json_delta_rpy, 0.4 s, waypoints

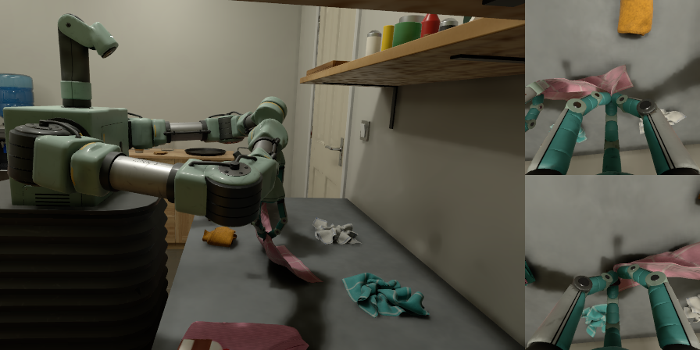R 477 -62 123, 0 0 -100, 65 76 0, 6, tips 0 1 144, 13 9 145, -14 9 144. L 499 96 177, -1 0 -100, -33 94 0, 0, tips 0 7 147, 8 -6 147, -3 -4 146. Base. Camera 386 -898 443, 10 98 -20, 100 -9 4

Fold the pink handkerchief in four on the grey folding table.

{"right": {"position": {"x": 16.1, "y": -53.5, "z": 64.3}, "rotation": {"roll": 0.0, "pitch": 0.0, "yaw": 3.2}, "grip": 0.00, "thumb": {"thumb_x": 0.0, "thumb_y": 8.3, "thumb_z": -5.5}, "index": {"index_x": -13.1, "index_y": -8.9, "index_z": -8.5}, "middle": {"middle_x": 9.1, "middle_y": -6.0, "middle_z": -4.6}}, "left": {"position": {"x": 7.9, "y": -41.5, "z": 40.8}, "rotation": {"roll": 0.0, "pitch": 0.1, "yaw": 4.1}, "grip": 0.04, "thumb": {"thumb_x": 0.0, "thumb_y": -14.5, "thumb_z": -7.9}, "index": {"index_x": -16.6, "index_y": 11.2, "index_z": -11.5}, "middle": {"middle_x": 15.3, "middle_y": 10.9, "middle_z": -11.4}}, "base": {"forward": -0.2, "left": 0.2, "turn_left": 0.0}}
